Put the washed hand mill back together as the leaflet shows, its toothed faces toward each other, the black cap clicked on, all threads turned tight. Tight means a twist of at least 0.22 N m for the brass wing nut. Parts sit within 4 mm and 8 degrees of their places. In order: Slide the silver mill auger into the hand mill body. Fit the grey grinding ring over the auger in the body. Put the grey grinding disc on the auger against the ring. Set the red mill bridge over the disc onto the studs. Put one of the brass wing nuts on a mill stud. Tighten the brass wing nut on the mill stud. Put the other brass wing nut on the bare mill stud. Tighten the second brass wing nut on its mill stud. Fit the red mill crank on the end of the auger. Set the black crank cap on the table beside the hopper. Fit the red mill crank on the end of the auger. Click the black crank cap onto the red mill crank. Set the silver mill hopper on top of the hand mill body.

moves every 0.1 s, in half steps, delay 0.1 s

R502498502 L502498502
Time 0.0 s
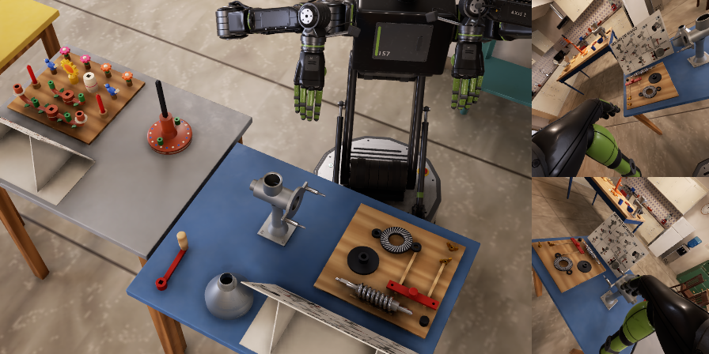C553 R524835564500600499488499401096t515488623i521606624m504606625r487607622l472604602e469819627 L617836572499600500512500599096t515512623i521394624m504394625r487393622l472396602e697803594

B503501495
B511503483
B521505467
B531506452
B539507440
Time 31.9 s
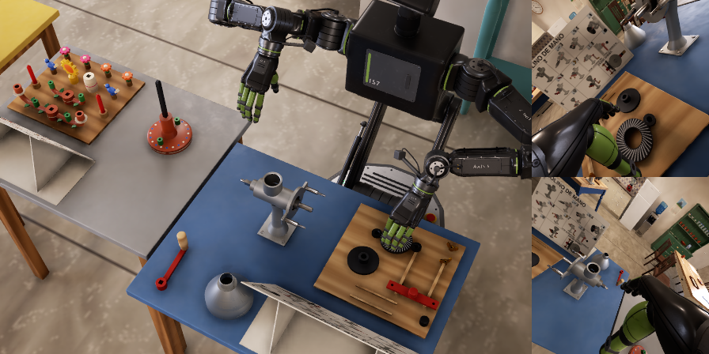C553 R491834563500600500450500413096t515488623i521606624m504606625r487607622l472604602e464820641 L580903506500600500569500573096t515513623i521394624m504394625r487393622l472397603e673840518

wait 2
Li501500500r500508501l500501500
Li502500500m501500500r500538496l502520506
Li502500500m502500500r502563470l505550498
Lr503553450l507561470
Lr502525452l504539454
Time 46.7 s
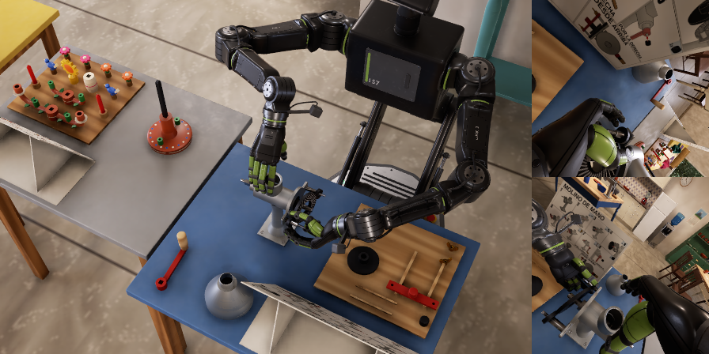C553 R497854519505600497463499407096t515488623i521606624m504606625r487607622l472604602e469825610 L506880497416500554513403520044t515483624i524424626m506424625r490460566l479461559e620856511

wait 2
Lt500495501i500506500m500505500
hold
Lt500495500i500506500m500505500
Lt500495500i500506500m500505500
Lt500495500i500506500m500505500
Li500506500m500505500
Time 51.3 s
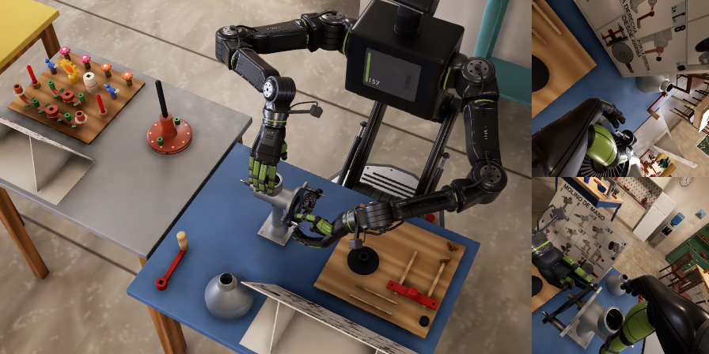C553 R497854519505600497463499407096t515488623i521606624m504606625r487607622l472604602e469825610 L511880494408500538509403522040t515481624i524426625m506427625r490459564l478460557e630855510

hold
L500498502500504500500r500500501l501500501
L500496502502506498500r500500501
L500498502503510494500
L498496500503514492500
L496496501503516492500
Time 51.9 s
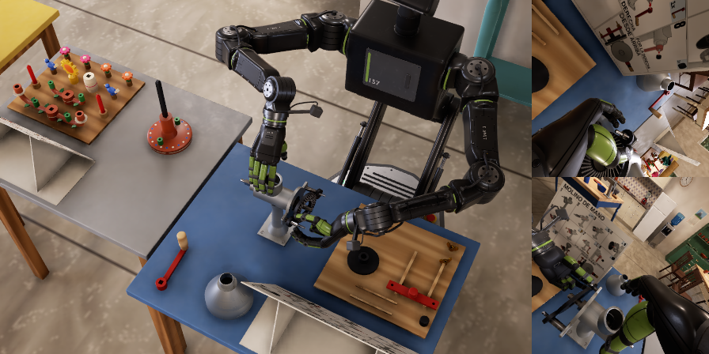C553 R497854519505600497463499407096t515488623i521606624m504606625r487607622l472604602e469825610 L510880495410502543507402520040t515480624i524426625m506426625r490459566l479461559e626855510

L498496502505516495500
L497498504505514495500
L497498504503512494500
L493496505503510496500
L490496508502506498500
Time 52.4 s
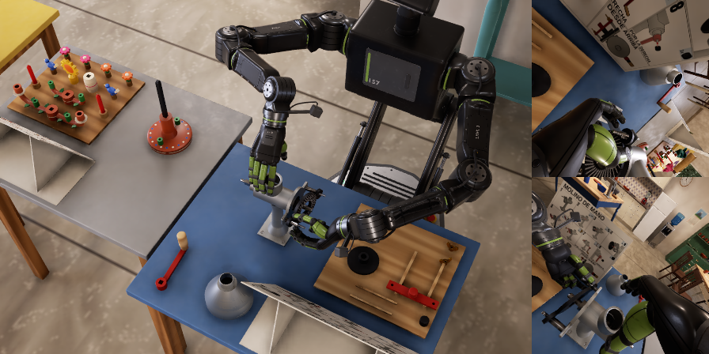C553 R497854519505600497463499407096t515488623i521606624m504606625r487607622l472604602e469825610 L510880495416505554504401516040t515481624i524426625m506426625r490459566l479461559e619854511

L486496512
L481496513
L484498511
L490498508
L497498504
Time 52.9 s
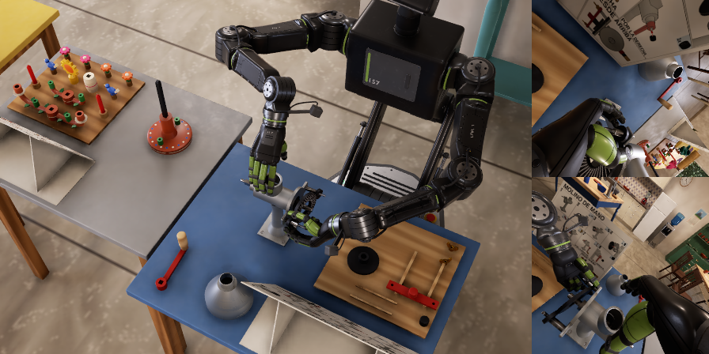C553 R497854519505600497463499407096t515488623i521606624m504606625r487607622l472604602e469825610 L505880498418505556504401515040t515481624i524426625m506426625r490459566l479461559e614854512

hold
hold
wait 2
Lt500496500i500505500m500504500
hold
Lt500496500i500505500m500504500
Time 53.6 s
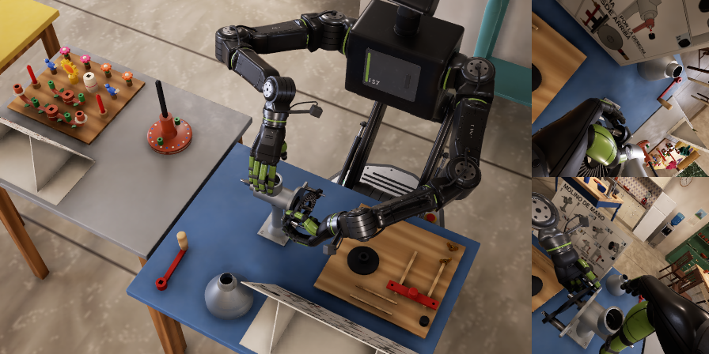C553 R497854519505600497463499407096t515488623i521606624m504606625r487607622l472604602e469825610 L505880498417505556504401515036t515479624i524429625m506428625r490459566l479461559e614854512

Lt500496500i500505500m500504500
Li500505500m500504500
Lt500497500i500503500m500504500
Lt500497500i500500499m500504500
Lt500496500m500504500
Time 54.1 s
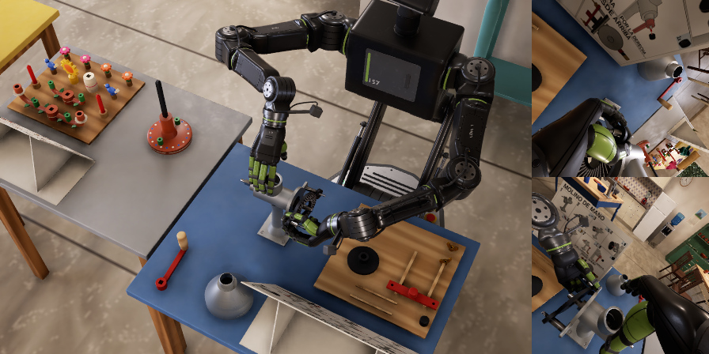C553 R497854519505600497463499407096t515488623i521606624m504606625r487607622l472604602e469825610 L505880498417505556504401514025t515474624i524433626m506434625r490459566l479461559e614854512

Lt500496500m500504500
Lt500496500i500499500m500504500
Lt500496499i499502500m500502499
Lt500494498m500502498r500500498l500500499
Lt500493498i499504499m500503498
Lr500500497l500500498
Lt500493498i500504499m500504499l500500498
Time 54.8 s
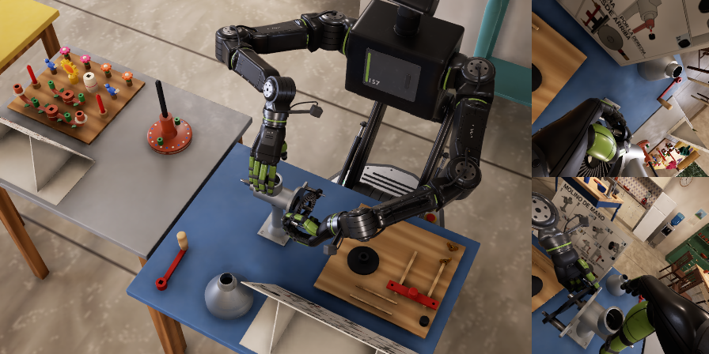C553 R497854519505600497463499407096t515488623i521606624m504606625r487607622l472604602e469825610 L505880498417505556504401515019t515470624i523434625m506437624r490459564l479460558e614854512

Lt500491498m500505499r500500498
Lt501490498l500500499
Lt501489497i500504499m500506498r500499498l500499499
L502498502503500505500t501488497m500507498l500499499
L502500502506498509500t501487496i499505499m500508497l500500499
L504500503510496514500t501486496r500500499
L506500501511494516500t501484495m500509496r500500499l501500499
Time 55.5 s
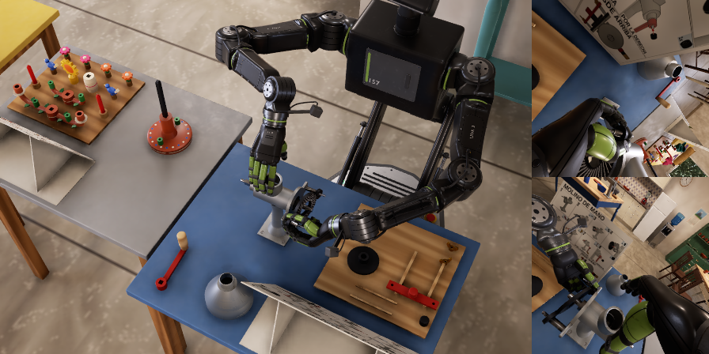C553 R497854519505600497463499407096t515488623i521606624m504606625r487607622l472604602e469825610 L505880498417500556508401512018t516470624i523436624m506438625r490459561l478460555e614855512

L506498501505496509500t500482494r500500499
L506496501496496497500e505488495
L506496499494496489500t500479493i500504499m499511496r500499498l500500499
L506496499494498489500
L508498499498498498500t500478492i499505499m499512495l500499499
